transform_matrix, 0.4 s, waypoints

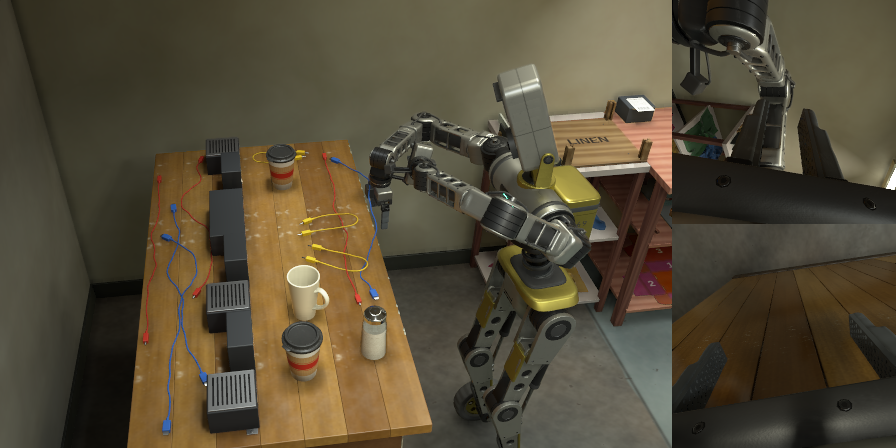R 396 -281 1022, 0 0 -100, 0 100 0, 110. L 335 -184 1302, -17 -96 -24, -28 -19 94, 28. Base. Camera 958 1471 2411, -18 -77 -61, -97 23 0
right matrix: -1.000 0.000 0.000 0.396 0.000 1.000 0.000 -0.281 0.000 0.000 -1.000 1.022; gripper: 0.110
left matrix: 0.944 -0.283 -0.167 0.335 -0.226 -0.189 -0.956 -0.184 0.239 0.940 -0.243 1.302; gripper: 0.028
base: 0.000 0.000 0.000

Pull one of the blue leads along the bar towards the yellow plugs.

right matrix: -1.000 0.000 0.000 0.396 0.000 1.000 0.001 -0.281 0.000 0.001 -1.000 1.022
left matrix: 0.684 -0.711 -0.164 0.361 -0.448 -0.233 -0.863 -0.166 0.575 0.664 -0.478 1.261
